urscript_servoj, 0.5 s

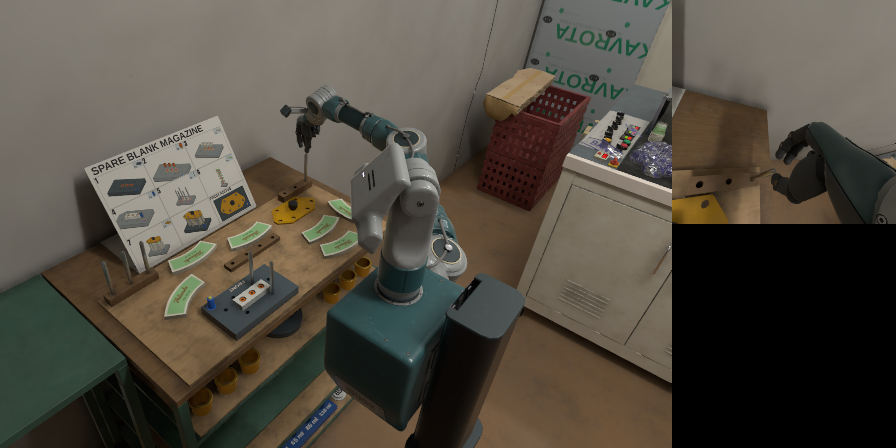R joints 107 49 -112 43 87 -58 28, 705 -515 165, 0 0 -100, 86 -52 0, 20, tips 15 29 124, 24 65 125, 6 64 125, -10 40 66, -21 39 59. Torso joints 634. Base. Camera -206 537 936, 47 -64 -61, -78 -62 5
servoj([1.8705, 0.8522, -1.9558, 0.7584, 1.5207, -1.0178, 0.4955])
rq_move(201)
set_thumb([0.015, 0.029, 0.124])
set_index([0.024, 0.065, 0.125])
set_middle([0.006, 0.064, 0.125])
set_ring([-0.010, 0.040, 0.066])
set_little([-0.021, 0.039, 0.059])
set_torso([0.634])
set_base([0.000, 0.000, 0.0000])

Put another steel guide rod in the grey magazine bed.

servoj([1.7930, 0.8706, -1.9404, 0.7730, 1.5087, -0.9588, 0.5160])
rq_move(222)
set_thumb([0.015, 0.033, 0.124])
set_index([0.024, 0.061, 0.125])
set_middle([0.006, 0.060, 0.125])
set_ring([-0.010, 0.041, 0.066])
